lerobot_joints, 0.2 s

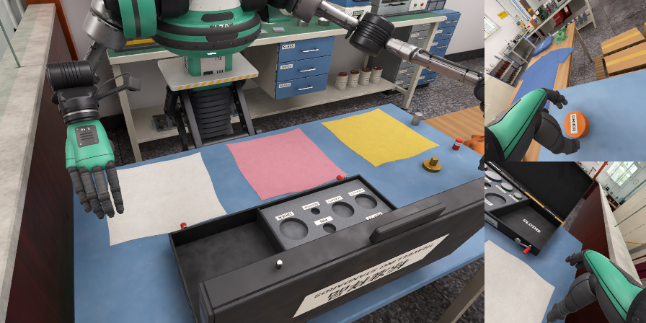R joints -6 35 20 131 38 -86 9, 409 -346 129, 0 1 -100, 100 0 0, 96, tips 15 -12 123, 21 106 124, 4 106 125, -13 107 122, -28 104 102. L joints 60 45 -43 42 46 -49 22, 642 543 54, 1 0 -100, -88 -48 -1, 72, tips 15 -4 124, 23 -91 126, 7 -90 125, -10 -40 66, -22 -39 59. Torso joints 281. Base. Camera 925 -301 546, -72 33 -61, 41 91 1
{"right_j1.pos": -6.1, "right_j2.pos": 34.8, "right_j3.pos": 20.2, "right_j4.pos": 130.6, "right_j5.pos": 38.3, "right_j6.pos": -85.8, "right_j7.pos": 9.3, "right_grip.pos": 100, "right_thumb_x.pos": 15.0, "right_thumb_y.pos": -12.0, "right_thumb_z.pos": 123.1, "right_index_x.pos": 21.1, "right_index_y.pos": 105.7, "right_index_z.pos": 124.2, "right_middle_x.pos": 4.0, "right_middle_y.pos": 106.3, "right_middle_z.pos": 125.3, "right_ring_x.pos": -12.5, "right_ring_y.pos": 106.7, "right_ring_z.pos": 121.6, "right_little_x.pos": -28.2, "right_little_y.pos": 104.4, "right_little_z.pos": 102.2, "left_j1.pos": 60.0, "left_j2.pos": 45.0, "left_j3.pos": -42.9, "left_j4.pos": 41.6, "left_j5.pos": 46.1, "left_j6.pos": -49.5, "left_j7.pos": 21.9, "left_grip.pos": 75, "left_thumb_x.pos": 15.0, "left_thumb_y.pos": -3.8, "left_thumb_z.pos": 124.3, "left_index_x.pos": 23.4, "left_index_y.pos": -91.4, "left_index_z.pos": 125.7, "left_middle_x.pos": 6.5, "left_middle_y.pos": -90.3, "left_middle_z.pos": 125.3, "left_ring_x.pos": -9.6, "left_ring_y.pos": -40.3, "left_ring_z.pos": 65.9, "left_little_x.pos": -21.6, "left_little_y.pos": -39.4, "left_little_z.pos": 59.2, "t1.pos": 280.9, "forward.pos": 0.0, "left.pos": 0.0, "turn_left.pos": 0.0}

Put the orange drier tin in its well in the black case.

{"right_j1.pos": -6.0, "right_j2.pos": 34.8, "right_j3.pos": 20.1, "right_j4.pos": 130.6, "right_j5.pos": 38.4, "right_j6.pos": -85.8, "right_j7.pos": 9.3, "right_grip.pos": 100, "right_thumb_x.pos": 14.9, "right_thumb_y.pos": -12.0, "right_thumb_z.pos": 123.1, "right_index_x.pos": 21.1, "right_index_y.pos": 105.6, "right_index_z.pos": 124.3, "right_middle_x.pos": 3.9, "right_middle_y.pos": 106.3, "right_middle_z.pos": 125.3, "right_ring_x.pos": -12.6, "right_ring_y.pos": 106.7, "right_ring_z.pos": 121.6, "right_little_x.pos": -28.2, "right_little_y.pos": 104.3, "right_little_z.pos": 102.2, "left_j1.pos": 59.8, "left_j2.pos": 43.2, "left_j3.pos": -43.0, "left_j4.pos": 38.5, "left_j5.pos": 45.9, "left_j6.pos": -47.1, "left_j7.pos": 21.1, "left_grip.pos": 75, "left_thumb_x.pos": 14.9, "left_thumb_y.pos": -2.7, "left_thumb_z.pos": 124.3, "left_index_x.pos": 23.4, "left_index_y.pos": -89.5, "left_index_z.pos": 125.7, "left_middle_x.pos": 6.6, "left_middle_y.pos": -90.1, "left_middle_z.pos": 125.2, "left_ring_x.pos": -9.7, "left_ring_y.pos": -40.3, "left_ring_z.pos": 65.9, "left_little_x.pos": -21.4, "left_little_y.pos": -39.5, "left_little_z.pos": 59.0, "t1.pos": 280.9, "forward.pos": 0.0, "left.pos": 0.0, "turn_left.pos": 0.0}
